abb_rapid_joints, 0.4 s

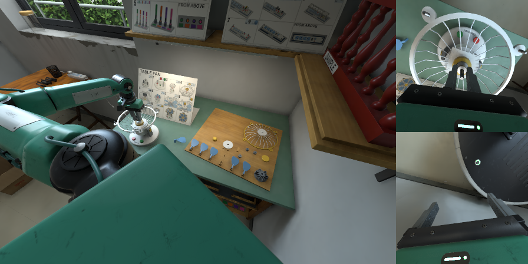R joints -52 10 -5 79 8 -26 44, -82 -305 435, 0 1 -100, 64 77 1, 110. L joints 93 116 -107 105 -95 77 -156, 262 704 931, 0 0 -100, -57 82 0, 20. Torso joints 682. Base. Head 46 49. Camera 104 58 1471, 46 47 -75, 72 -70 0
T_ROB_R: MoveAbsJ [-51.9,10.5,-4.8,78.8,7.7,-26.2,43.8], vmax, fine, tool0;
T_ROB_R: g_MoveTo 110.0;
T_ROB_L: MoveAbsJ [93.2,115.9,-107.0,104.7,-95.2,77.0,-155.6], vmax, fine, tool0;
T_ROB_L: g_MoveTo 19.8;
Set_torso [681.9];
Set_base [0.0,0.0,0.0];
Set_head [45.9,48.6];

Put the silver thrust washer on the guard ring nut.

T_ROB_L: MoveAbsJ [92.9,115.5,-108.1,104.4,-95.3,75.5,-155.6], vmax, fine, tool0;
T_ROB_L: g_MoveTo 0.0;
Set_base [0.1,-0.1,0.0];
Set_head [45.8,48.6];
